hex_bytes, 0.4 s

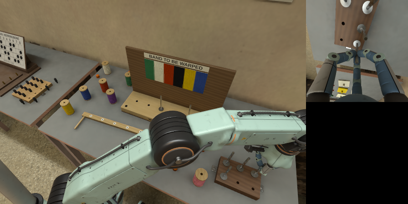R 373 641 241, 0 100 -1, 65 1 76, 3, tips 0 -10 145, 8 4 145, -8 4 145. Base. Camera 753, -3 75 66, 100 4 0

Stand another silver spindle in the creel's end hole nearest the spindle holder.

87483A6608018017E4FFF800800800800800800800800800800800800
